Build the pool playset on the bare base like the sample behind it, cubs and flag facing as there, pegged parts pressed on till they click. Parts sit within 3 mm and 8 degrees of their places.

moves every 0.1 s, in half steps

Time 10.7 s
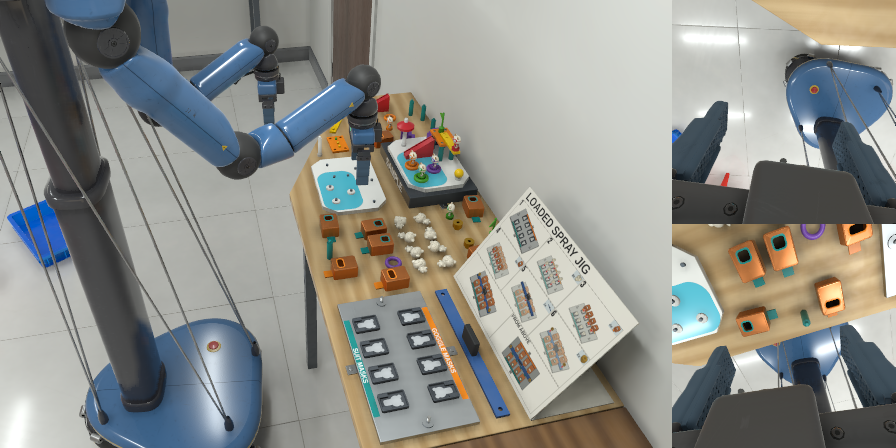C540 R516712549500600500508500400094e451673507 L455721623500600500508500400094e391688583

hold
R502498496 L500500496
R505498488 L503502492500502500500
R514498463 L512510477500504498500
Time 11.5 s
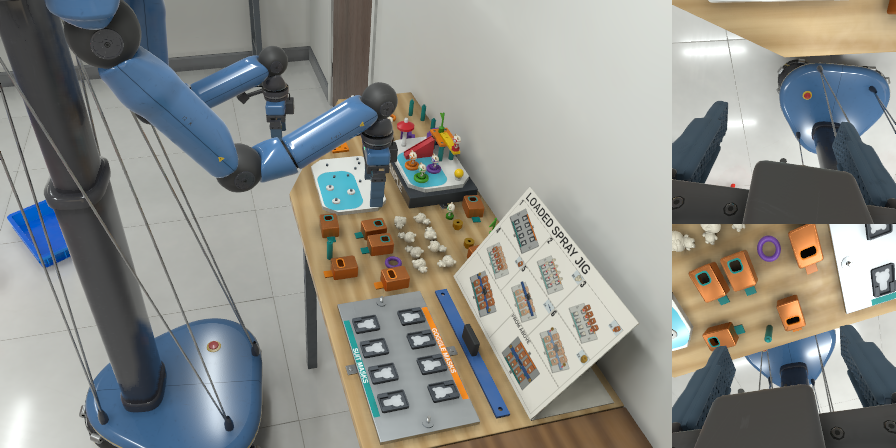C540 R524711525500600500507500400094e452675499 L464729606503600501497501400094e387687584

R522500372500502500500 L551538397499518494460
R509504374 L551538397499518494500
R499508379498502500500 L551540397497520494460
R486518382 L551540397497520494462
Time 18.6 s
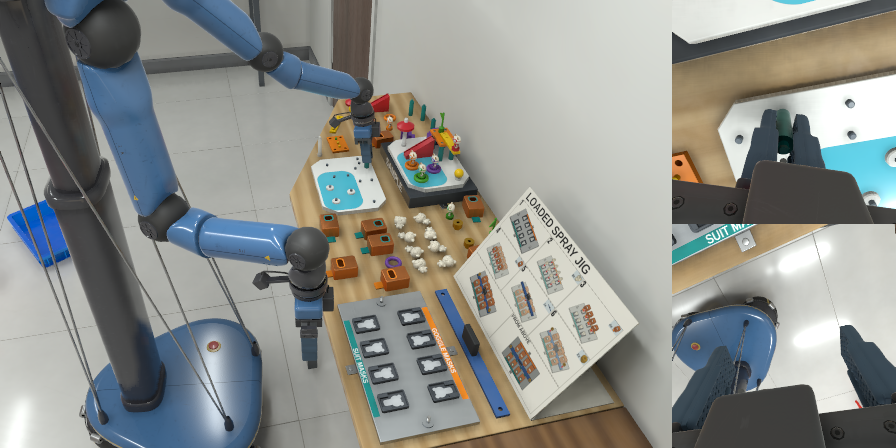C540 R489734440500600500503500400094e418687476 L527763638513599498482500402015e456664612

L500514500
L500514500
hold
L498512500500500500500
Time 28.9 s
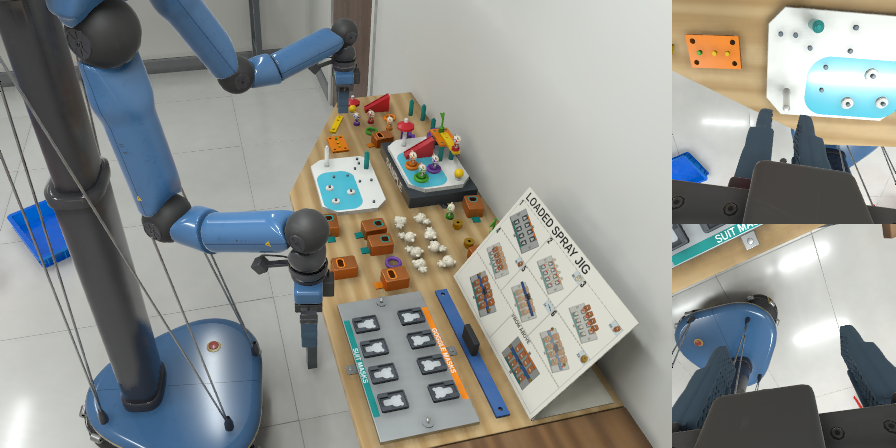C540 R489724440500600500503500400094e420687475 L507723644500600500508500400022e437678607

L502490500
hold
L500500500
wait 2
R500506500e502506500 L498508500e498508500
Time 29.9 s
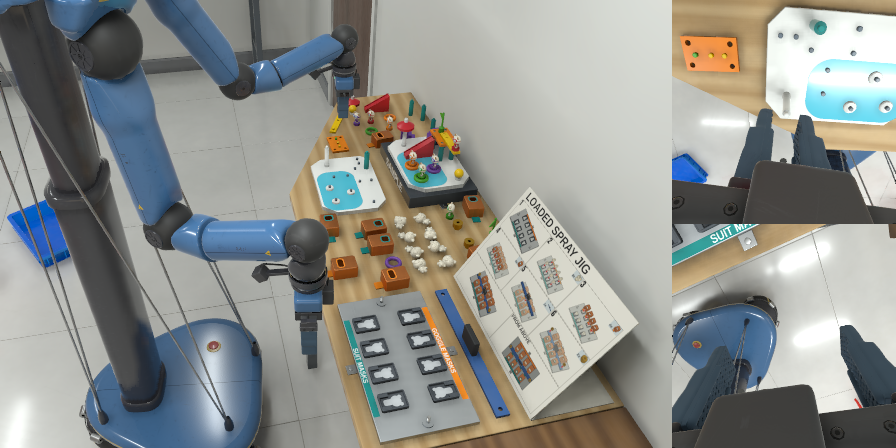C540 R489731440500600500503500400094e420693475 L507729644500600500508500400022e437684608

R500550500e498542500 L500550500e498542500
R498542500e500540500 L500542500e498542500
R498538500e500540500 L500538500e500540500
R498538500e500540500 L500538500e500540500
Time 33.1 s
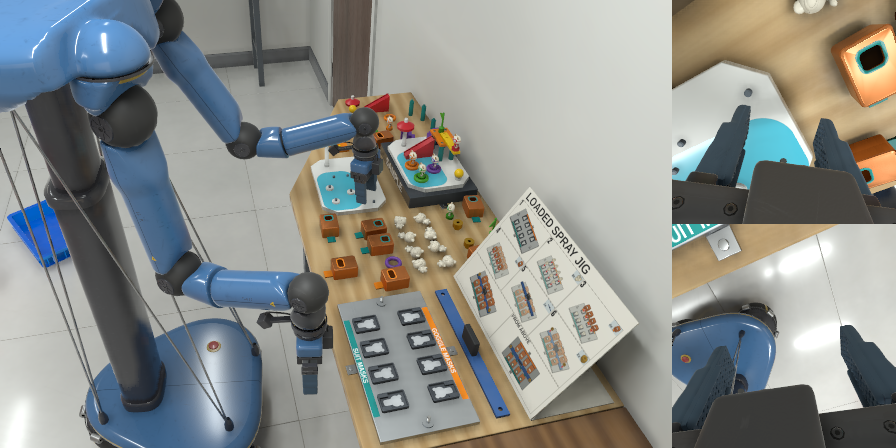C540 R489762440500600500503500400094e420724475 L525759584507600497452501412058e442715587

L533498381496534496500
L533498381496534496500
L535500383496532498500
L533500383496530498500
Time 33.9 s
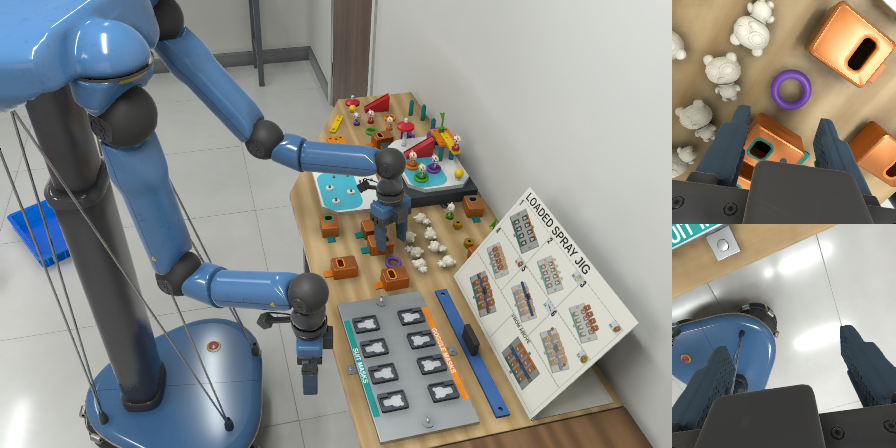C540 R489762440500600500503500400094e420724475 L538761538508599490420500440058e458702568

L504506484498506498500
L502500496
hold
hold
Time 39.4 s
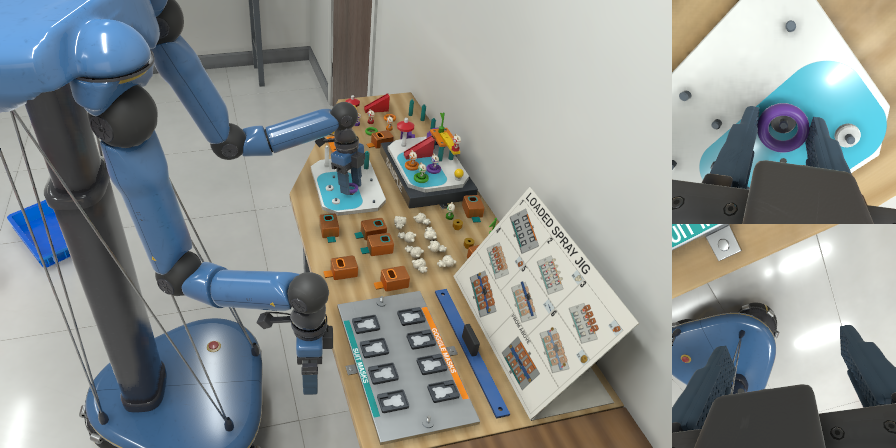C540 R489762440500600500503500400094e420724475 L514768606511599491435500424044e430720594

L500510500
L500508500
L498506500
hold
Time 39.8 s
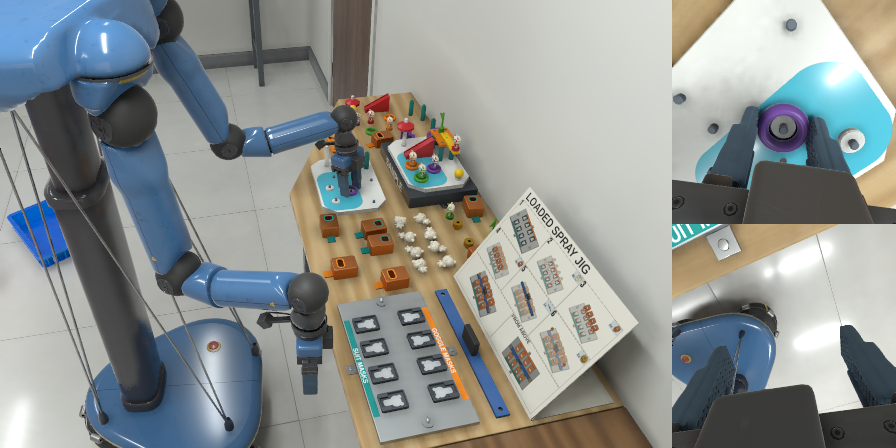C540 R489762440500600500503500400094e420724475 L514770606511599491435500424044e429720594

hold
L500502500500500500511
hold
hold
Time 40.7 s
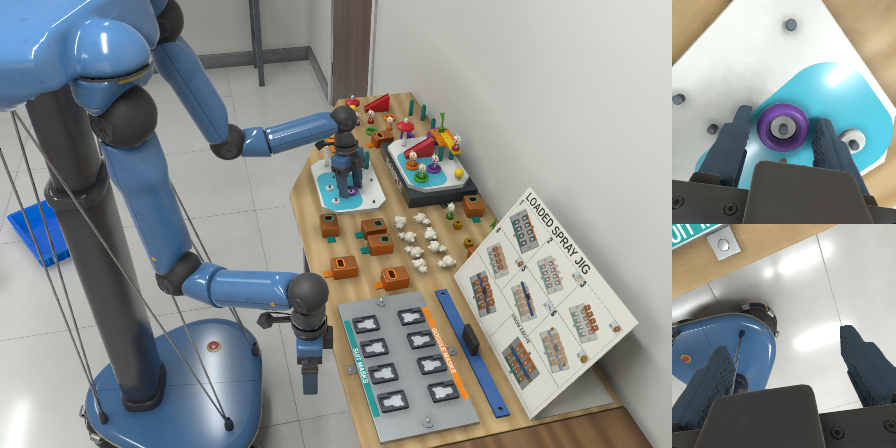C540 R489762440500600500503500400094e420724475 L514770606511599491435500424055e429720594

hold
L500492500
L496480500
L485462504
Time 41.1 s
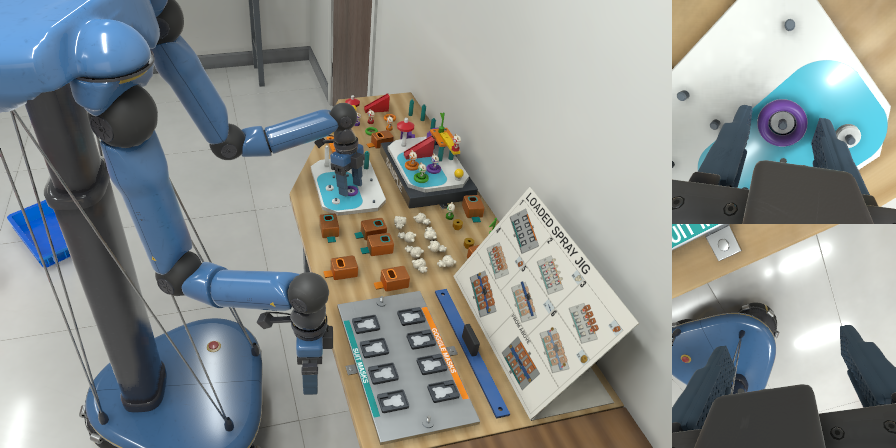C540 R489762440500600500503500400094e420724475 L513767606511599491435501424055e429720594

L477450508
L477460506
L481478504
L490490503
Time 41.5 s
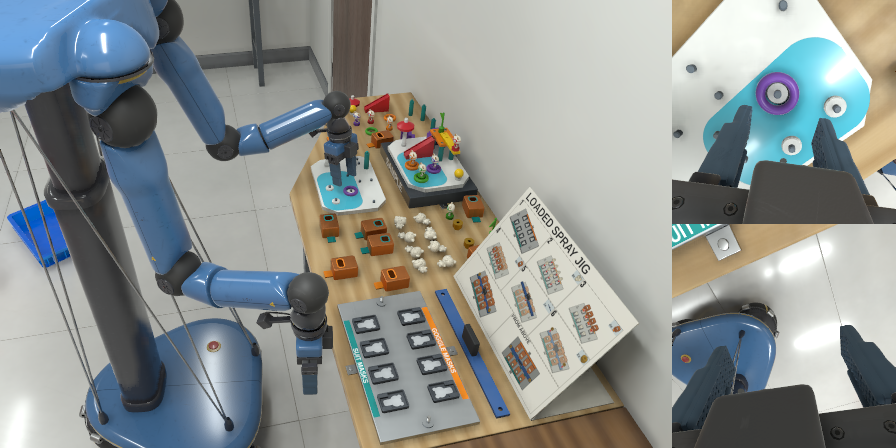C540 R488762440500600500503500400094e420724475 L509759607511599491435501424055e427721594

hold
hold
R500498500
R500488500e502490500 L500488500e502488500
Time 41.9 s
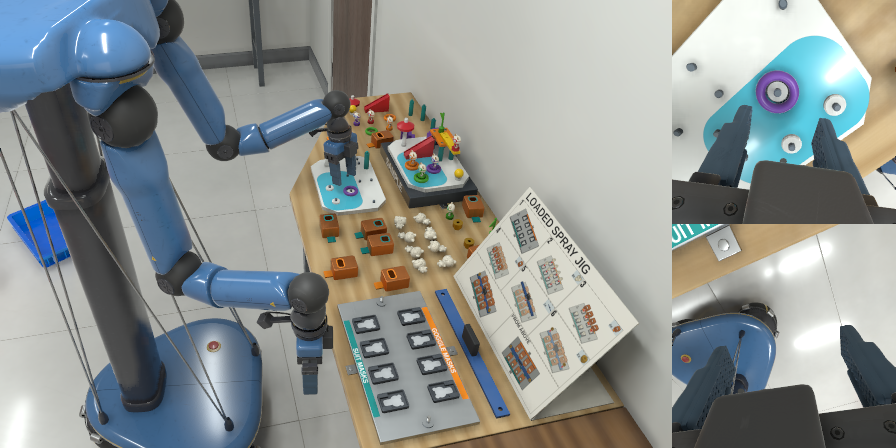C540 R489761440500600500503500400094e420724475 L508759607511599491435500424055e427721594

R500472500e500472500 L500472500e502472500
R500460500e500460500 L500460500e502460500
R498460500e500458500 L500460500e500458500
R498468500e500464500 L500466500e500464500
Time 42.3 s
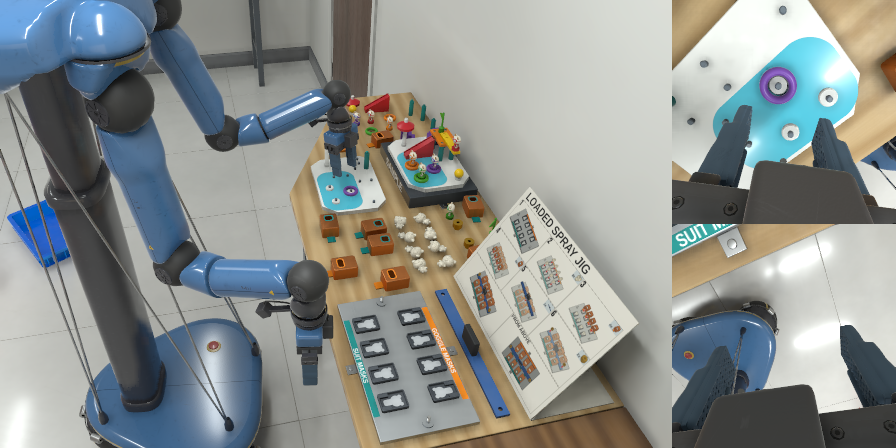C540 R489753440500600500503500400094e420717475 L509751607511599491435501424055e427714594

R500482500e500480500 L500482500e500480500
hold
hold
R500498500
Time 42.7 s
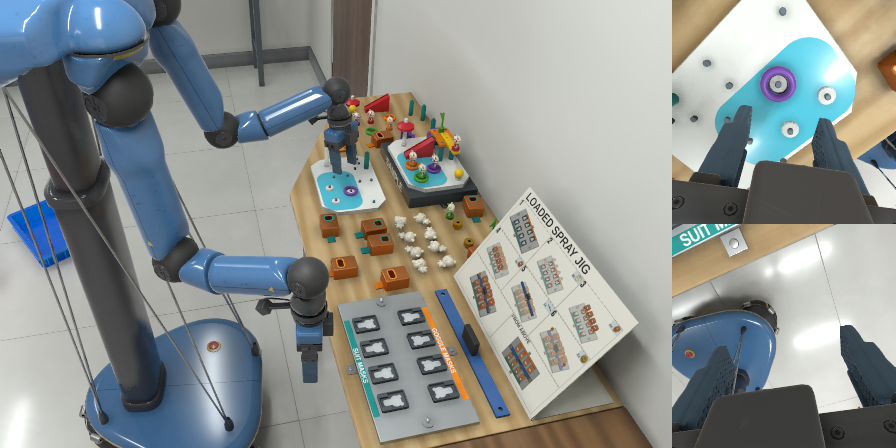C540 R489752440500600500503500400094e420715475 L509750607511599491435500424055e427711594

hold
hold
B500503499
B501509497
B501518493
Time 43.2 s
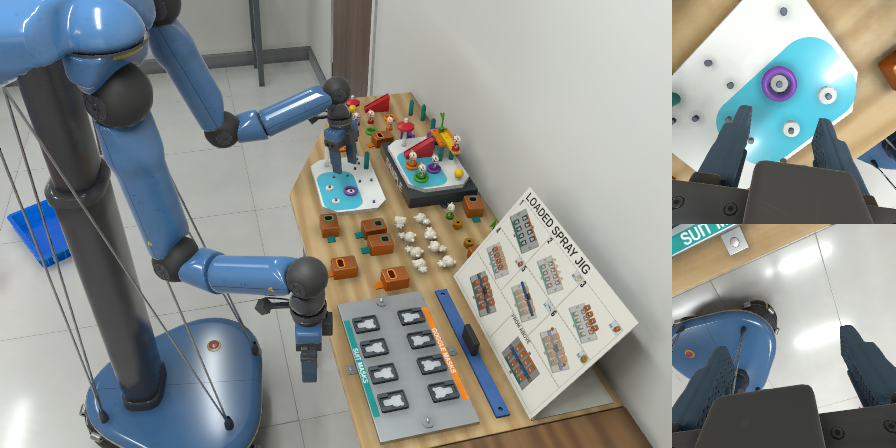C540 R488752441500600500502500400094e419715476 L509749608511599491435501424055e427711596

B502527490
B503535488
B503541485
B503547482
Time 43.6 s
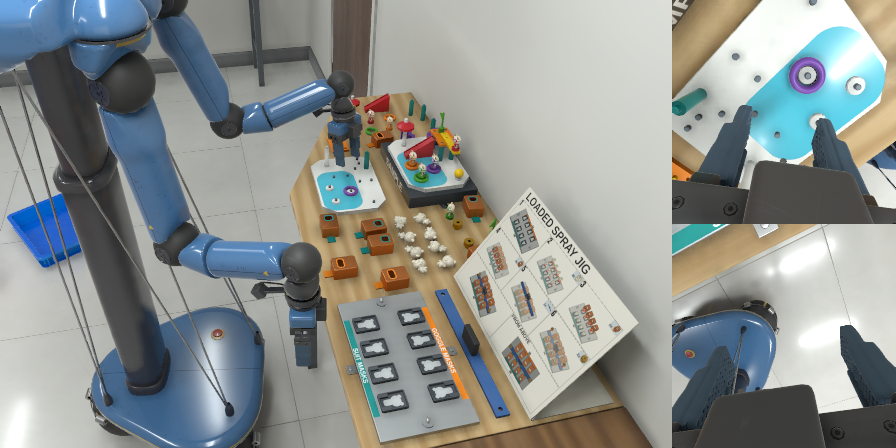C540 R485752452500600500499500400094e417715489 L512749618511599491432501427055e429711609

B504552481
B505556480
L500500502 B505559478
B505562477
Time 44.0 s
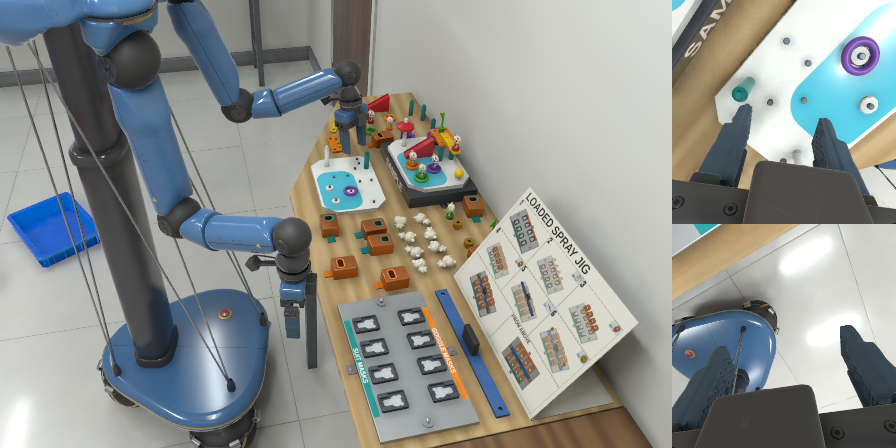C540 R480752470500600500492500400094e415715512 L517749634510599490427501431055e434711630

B506563477
B506562477
B505560477
B504558478
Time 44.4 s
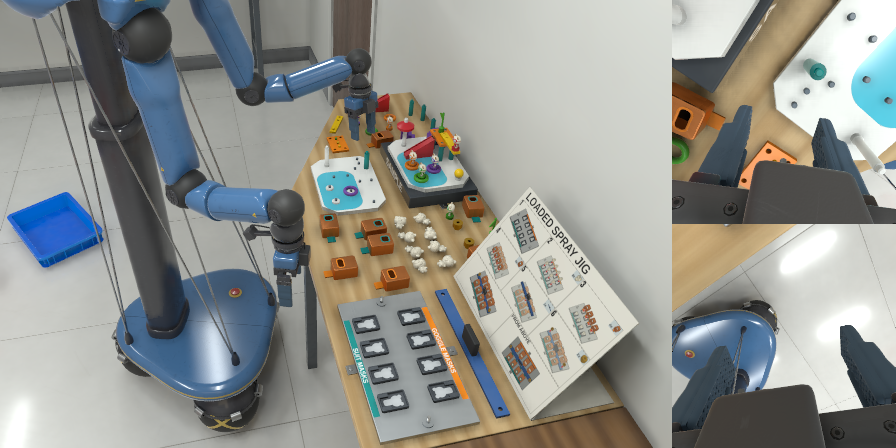C540 R476751492500600500485500401094e414715538 L525750653509599489423500437055e442711654

B504555480
B504550482
B504544484
B503537486
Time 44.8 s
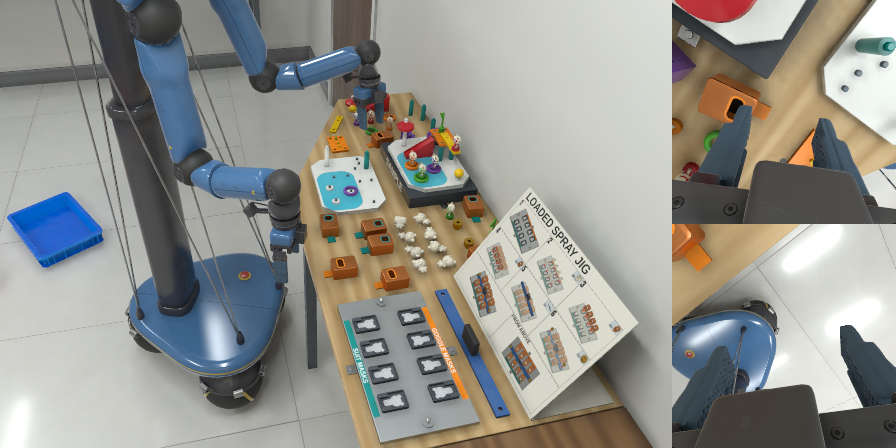C540 R473751510500600499480500402094e414715559 L531750667509599489419500441055e449711673

B502530489
B502522492
B501514494
hold
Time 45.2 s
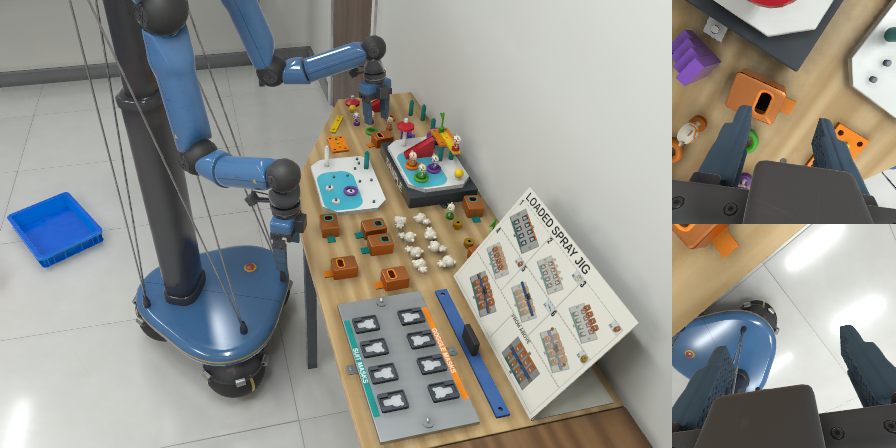C540 R473751518500600499477499403094e415715568 L535750674508599488418500443055e453711682

hold
hold
hold
hold
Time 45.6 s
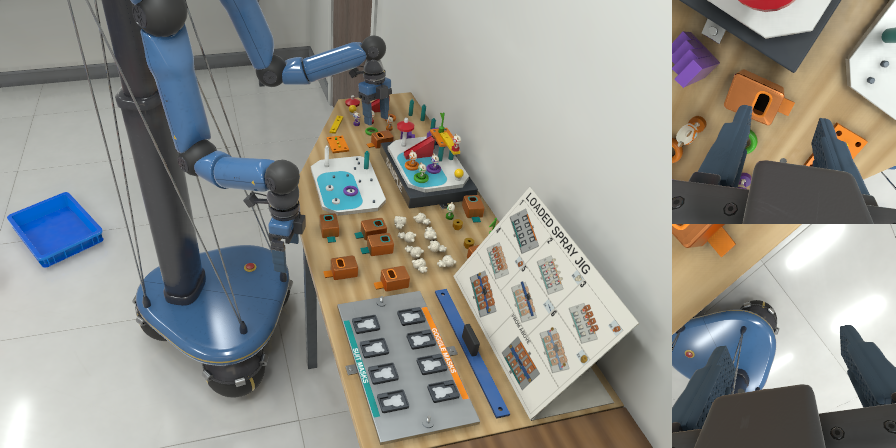C540 R472752517500600500477500403094e415715568 L535749673508599489417501443055e453711682

hold
L499500510500498500500
L498500520504494502503
L497512546507484507500
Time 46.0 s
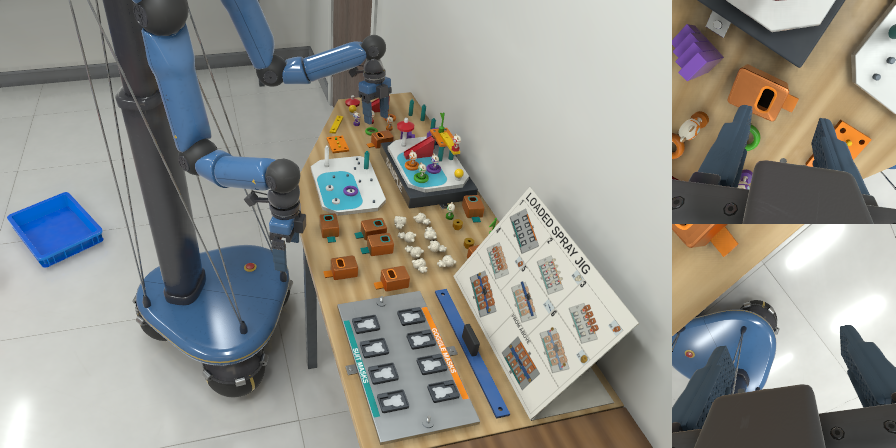C540 R473752517500600500477500403094e415715568 L535750675508599489418500442055e453711682

L497530570509476509500
L493548584511472509500
L493556582511474509500
L494544558507482507500
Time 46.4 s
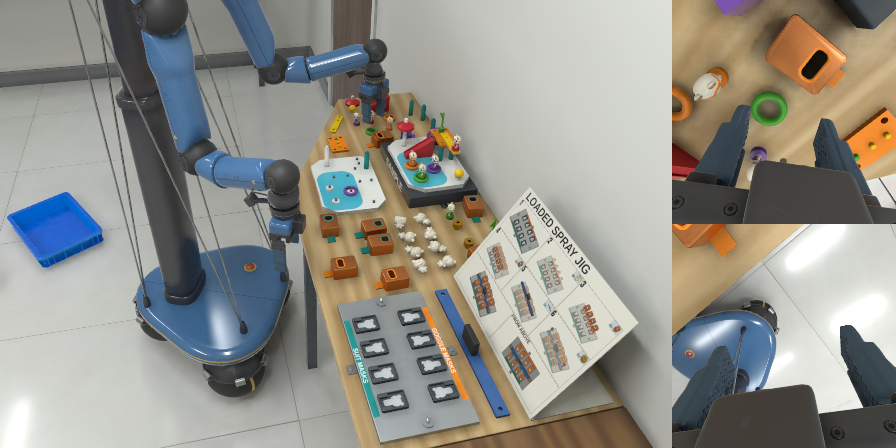C540 R472752517500600500477500403094e415715568 L534759692502600498431500427058e454711686

L497524530504490504500
L499508510
hold
hold
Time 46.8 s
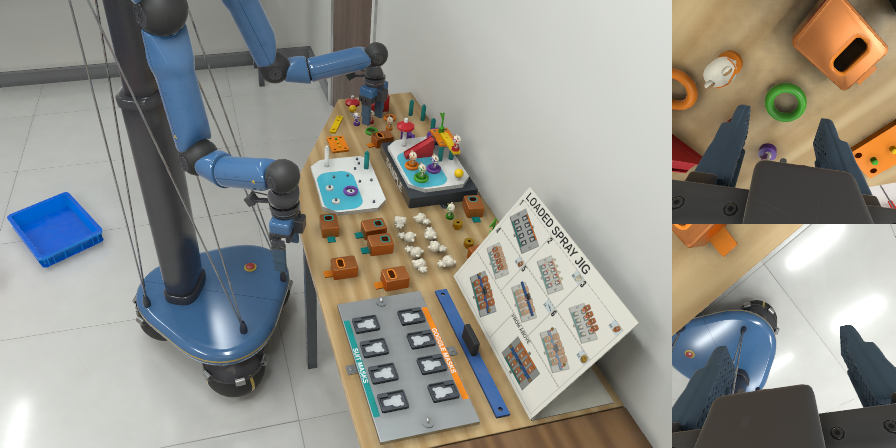C540 R472752517500600500477500403094e415715568 L533762696500600500435500424058e454710687

hold
L500500500
hold
hold
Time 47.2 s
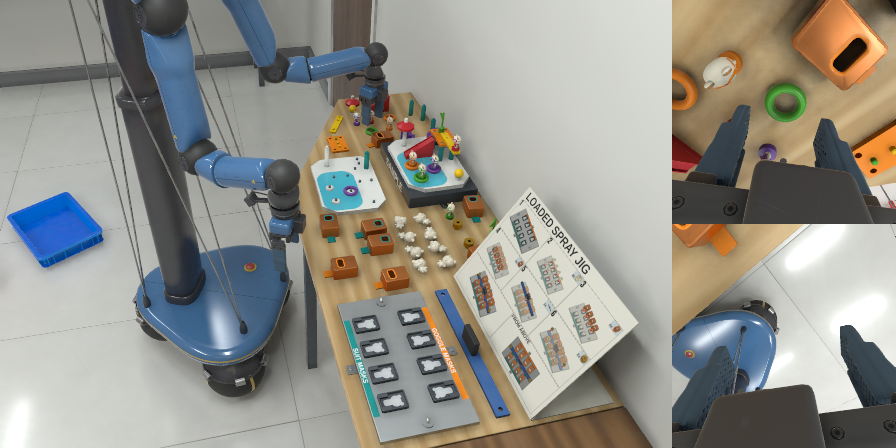C540 R472752517500600500477500403094e415715568 L533762696500600500435500424058e454710686

L500500498
hold
hold
hold
L498502500496500496500
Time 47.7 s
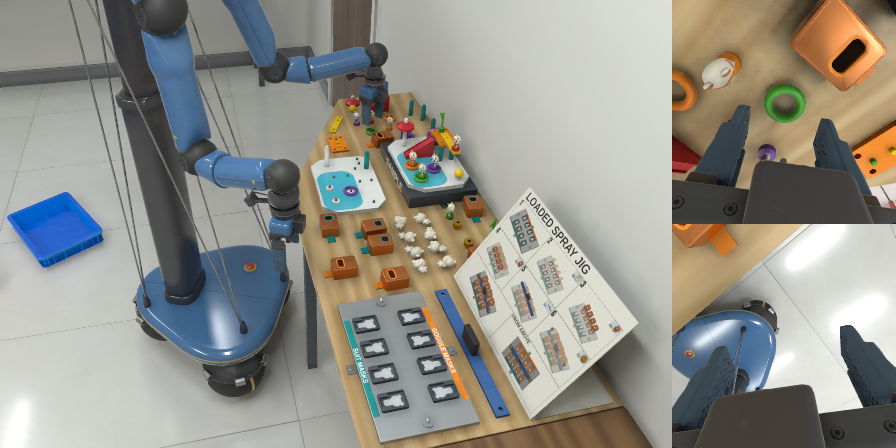C540 R472752517500600500477500403094e415715568 L533762696500600500435500424058e454710686

L498504502493500491500
L496514502489500489500
L496522502487500487500
L500530500491498489500
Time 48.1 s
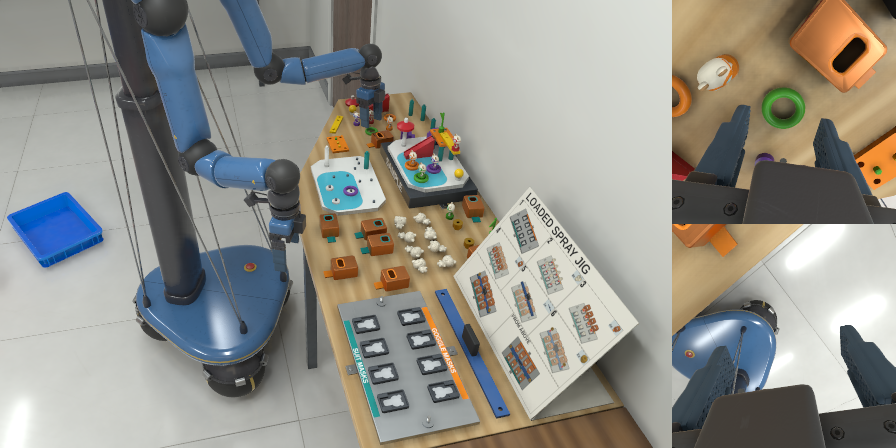C540 R472752517500600500477500403094e415715568 L533765696508599492435499424058e449712687

L502534498
L502532496
L502526496
L502516498
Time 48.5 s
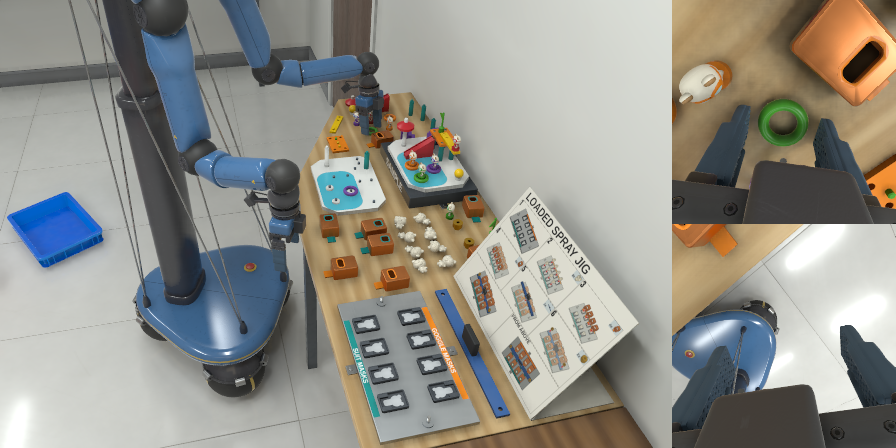C540 R472752517500600500477500403094e415715568 L533772695510599491435500424058e449712687

L500508500
hold
hold
L500498500500500500480
hold
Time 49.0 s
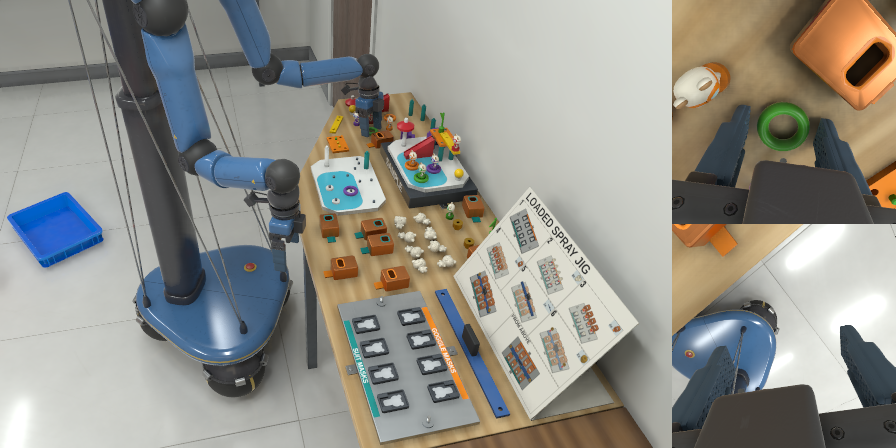C540 R472752517500600500477500403094e415715568 L533773695510599491435500424058e449712687

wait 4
L500500500500500500494
hold
hold
L500494500
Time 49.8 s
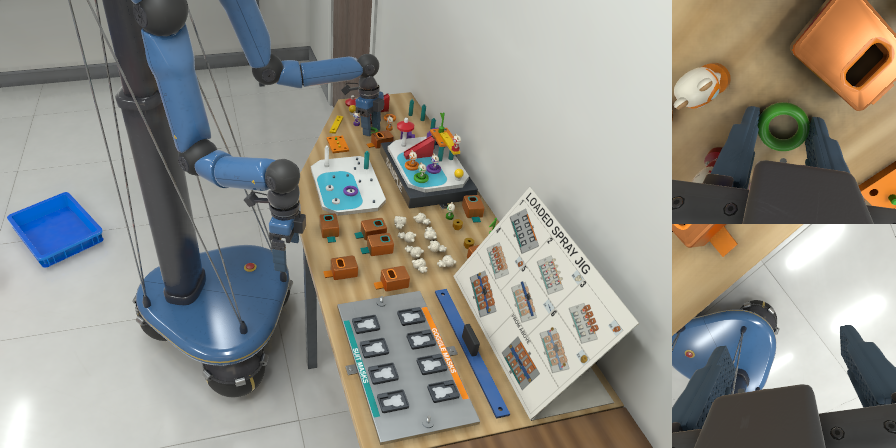C540 R472752517500600500477500403094e415715568 L533773695510599491435500424043e449712687

L498482498
L497460492
L492440479500496500500
L485428454500490500500
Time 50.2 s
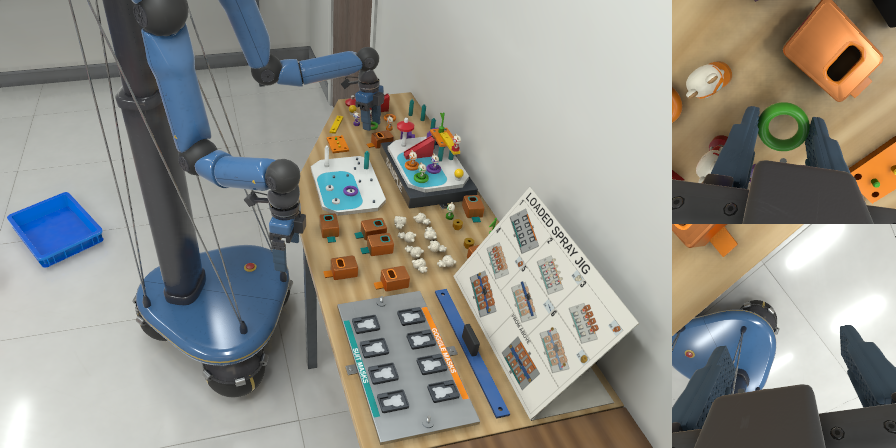C540 R472752517500600500477500403094e415715568 L533765693511599491436500423043e448712686

L476426427500484500500
L470440402500478500500
L466462386498474502500
L463482379498474502500
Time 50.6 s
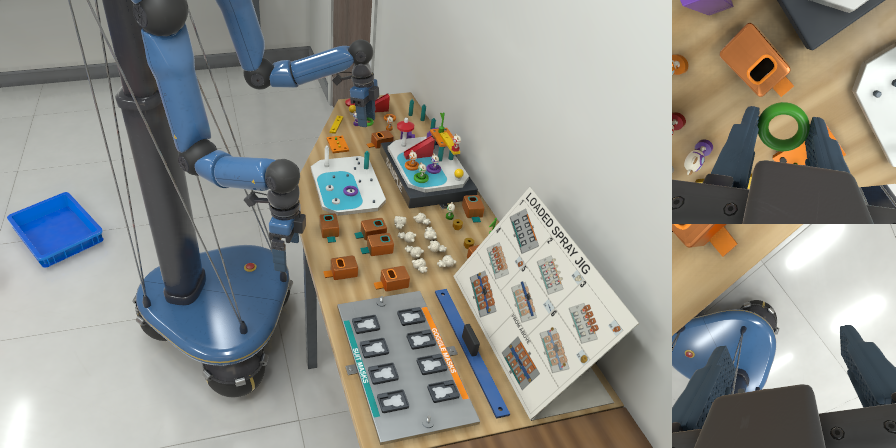C540 R472752517500600500477500403094e415715568 L527752673512599493449500414043e442714682

L463496379498474500500
L463500379498472500500
L461500377498472502500
L461500377498472502500
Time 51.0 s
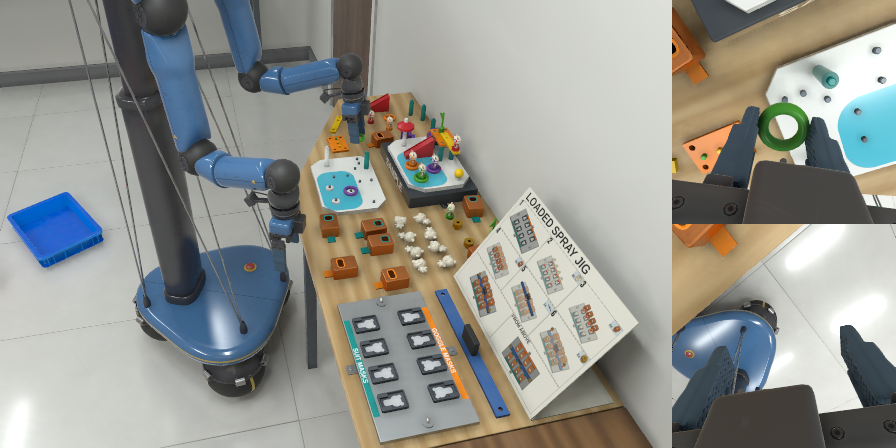C540 R472752517500600500477500403094e415715568 L518751646513599496468500405043e439714677

L463502377500474500500
L463502377500474500500
L463504379498472500500
L463520379498472500500
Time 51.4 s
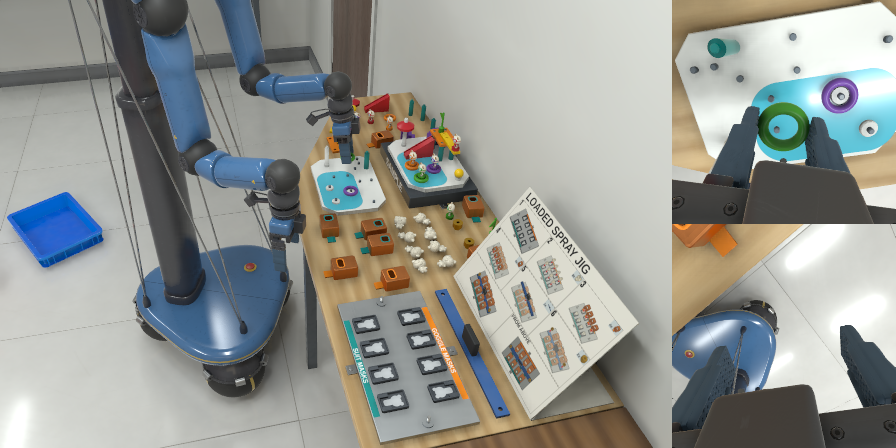C540 R472752517500600500477500403094e415715568 L510752620514599499488501401043e442713669

L464538384498474502500
L469552398498478502500
L476558421498484500500
L485544450498490500500
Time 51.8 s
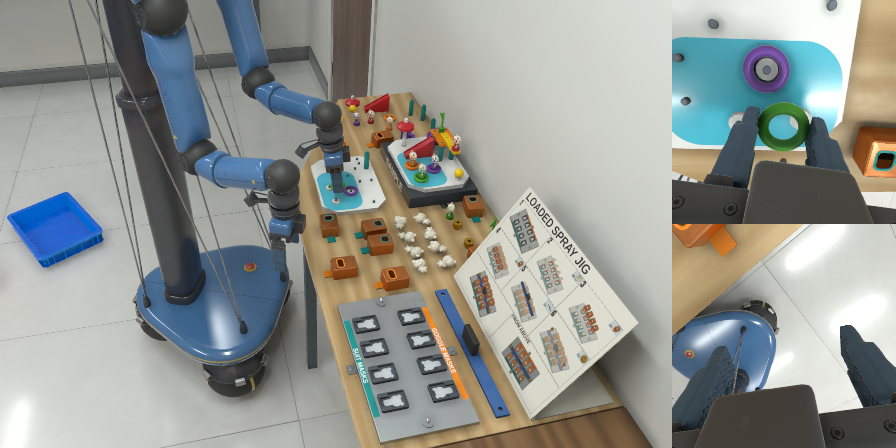C540 R472752517500600500477500403094e415715568 L504762598514599501505500400043e445710659

L493526475498494500500
L497512492
L498502498
hold
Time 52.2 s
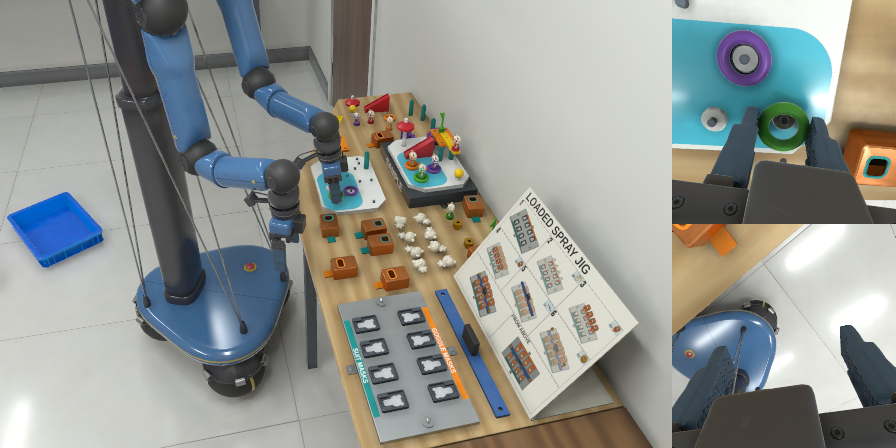C540 R472752517500600500477500403094e415715568 L502766595514599501508500400043e445709657

L500500500
hold
L500504498
L500510498
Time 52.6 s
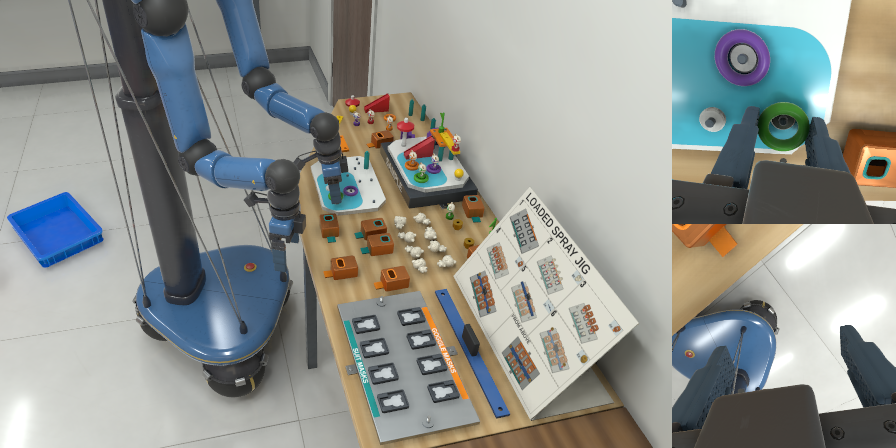C540 R472752517500600500477500403094e415715568 L502766594514599501508500400043e445709657

L500512500
L500512500
L500512500
L500510500
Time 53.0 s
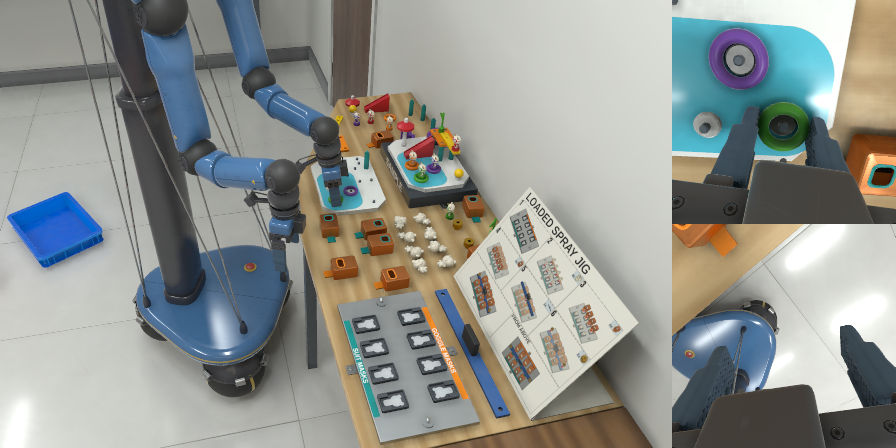C540 R472752517500600500477500403094e415715568 L503769594514599501508500400043e445709657

hold
L500502500
hold
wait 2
L500498500500500500510
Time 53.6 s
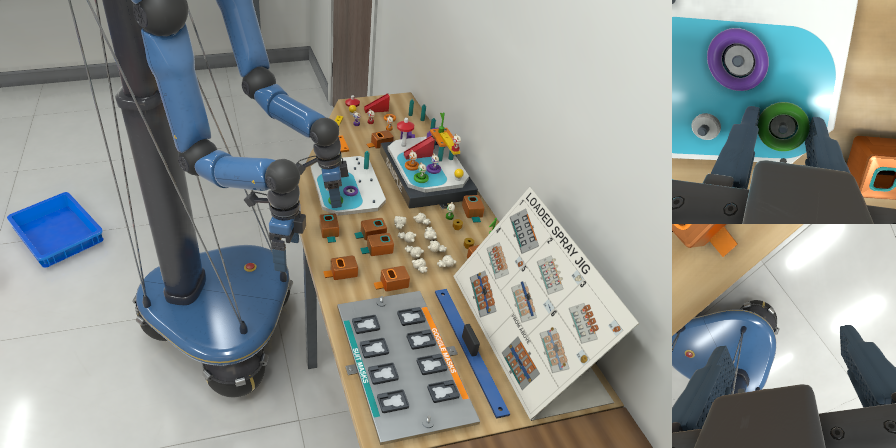C540 R472752517500600500477500403094e415715568 L503770594514599501508500400043e445709657

hold
hold
hold
hold
hold
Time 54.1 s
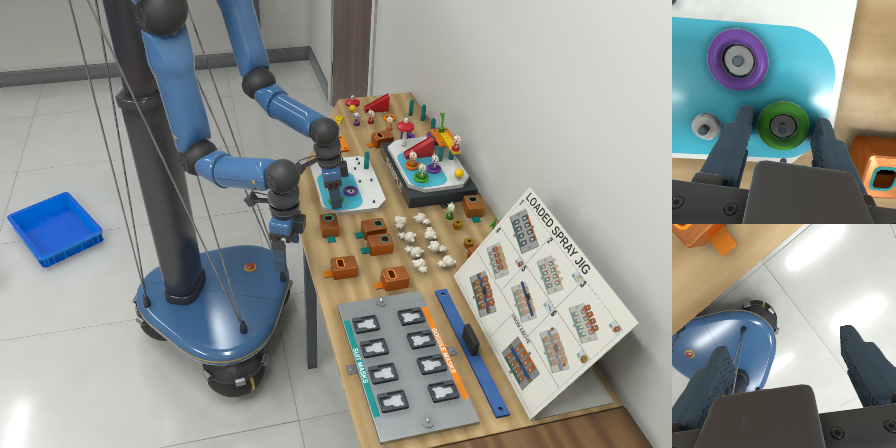C540 R472752517500600500477500403094e415715568 L503770594514599501508500400053e445709657

L500494500
L500484502
L503462510500502500500
L508442523500506500500
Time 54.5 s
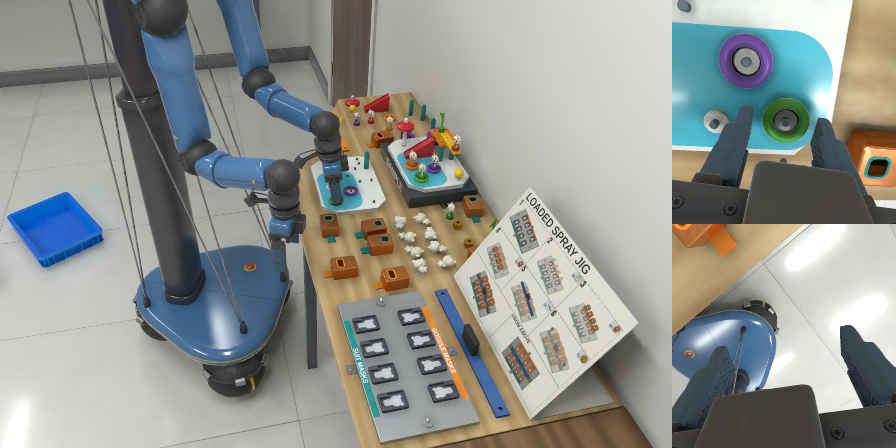C540 R472752517500600500477500403094e415715568 L503763596514599500506499400053e445709657

L517432548500514502500
L528436573502524504500
L538456597502530504500
L544478611502534504505
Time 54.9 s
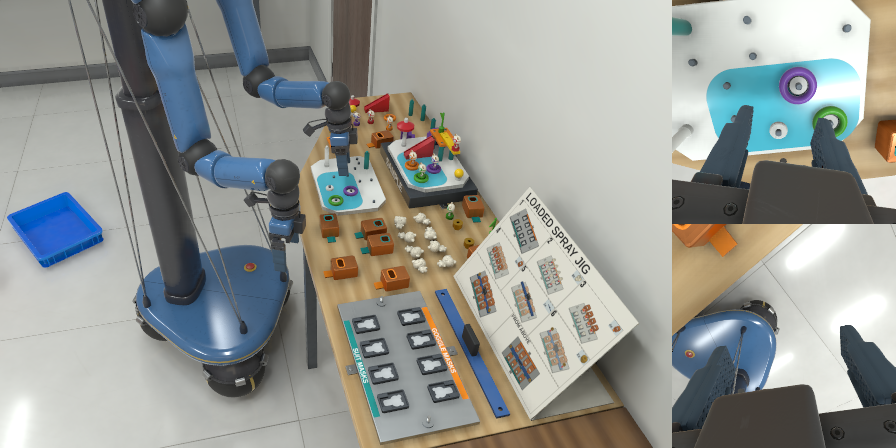C540 R472752517500600500477500403094e415715568 L509752610512599498491499400053e445711664

L546492616502534504500
L546500616502534502500
L546502618502536502500
L544502617504536504500
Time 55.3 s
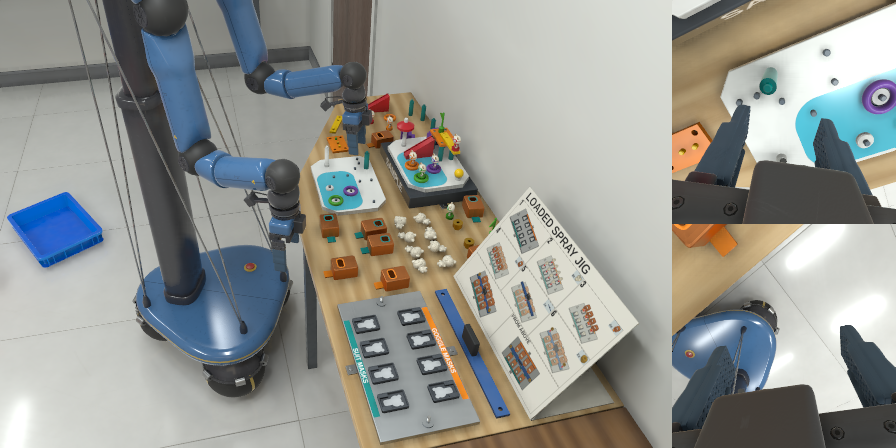C540 R472752517500600500477500403094e415715568 L520751639508600496461499408058e444713673

L546500618504536502500
L548500616502536502500
L548502618504536502500
L546502618504536502500
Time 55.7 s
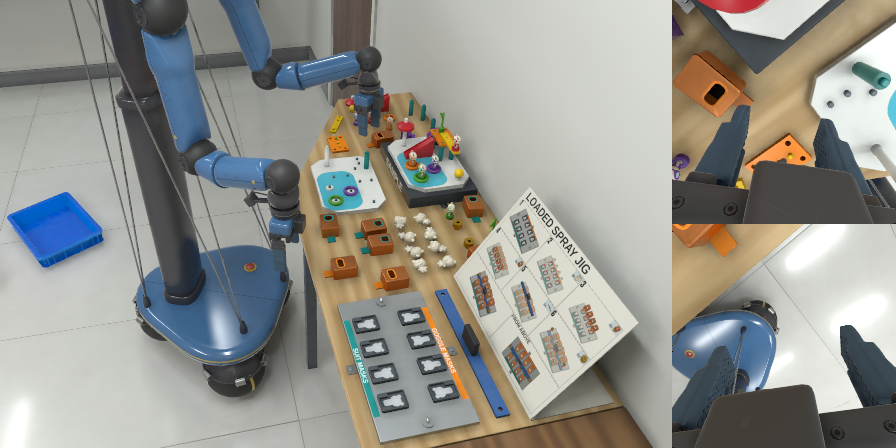C540 R472752517500600500477500403094e415715568 L530751665505600495438499422058e449712678

L546500618504534502500
L548500618504534502500
L548500620506536503500
L548502620506536501500
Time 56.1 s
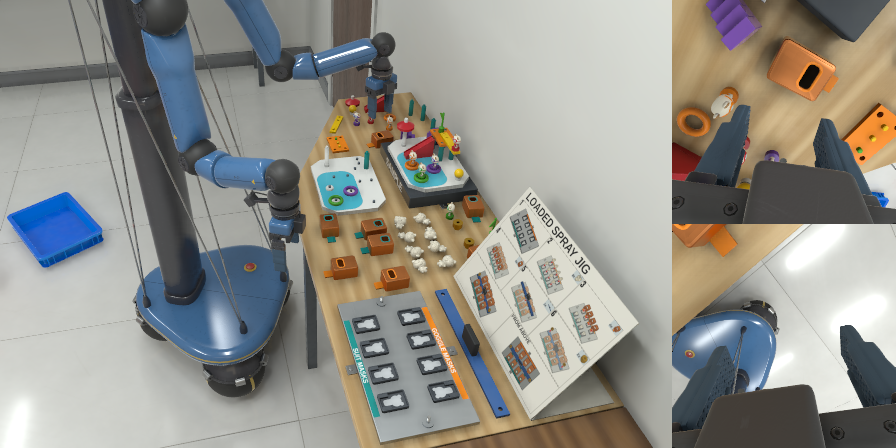C540 R472752517500600500477500403094e415715568 L540751691501600497419499441058e460708685

L546510618504536500500
L544520613504534500500
L538538597504528500500
L532550576504522500500
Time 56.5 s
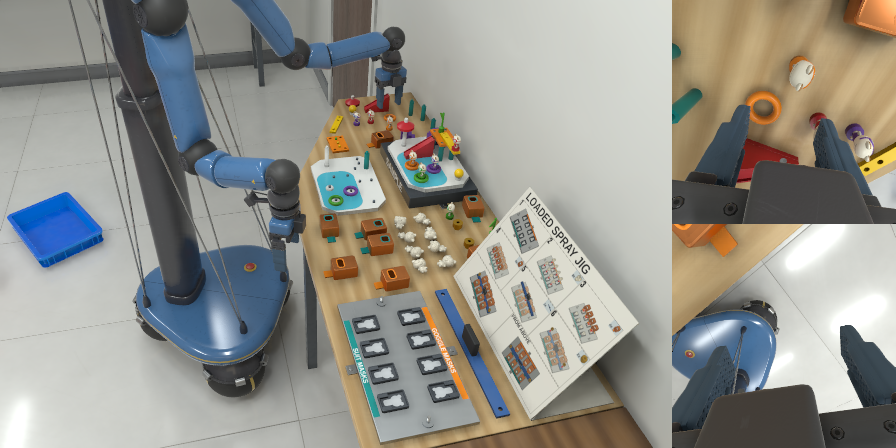C540 R472752517500600500477500403094e415715568 L549758713500600498408499462058e470703694

L521540549504514500500
L510524523502508500500
L503510506
hold
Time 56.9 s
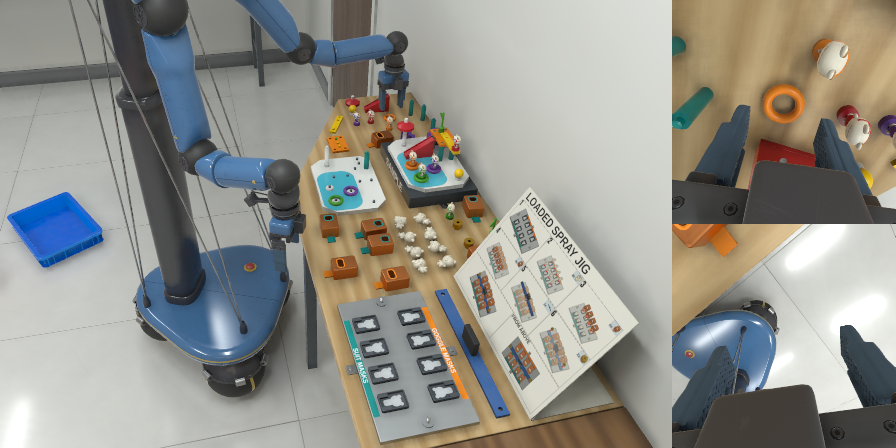C540 R472752517500600500477500403094e415715568 L551762718499600499406499467058e474700697

L500500500
hold
hold
L500504500
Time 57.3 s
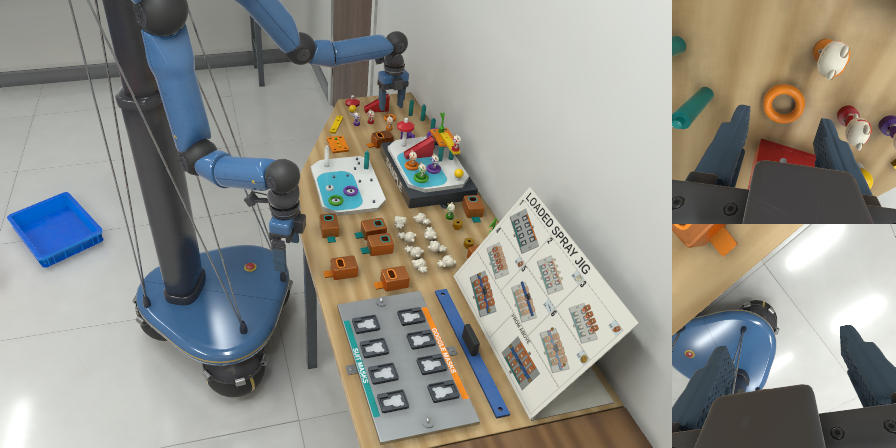C540 R472752517500600500477500403094e415715568 L551763718500600499406499467058e474700697

L500510500
L500522500
L498534500
L498540500
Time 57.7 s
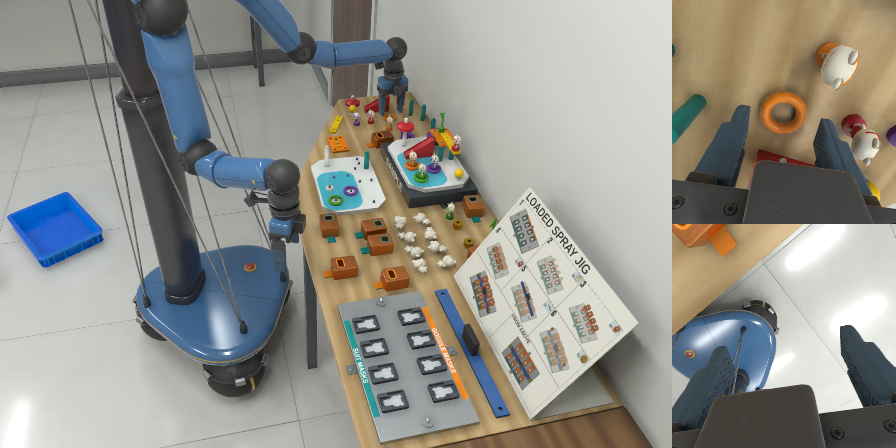C540 R472752517500600500477500403094e415715568 L551769718499600499406499467058e475699697

L500540500
L500528500
L500514500
hold
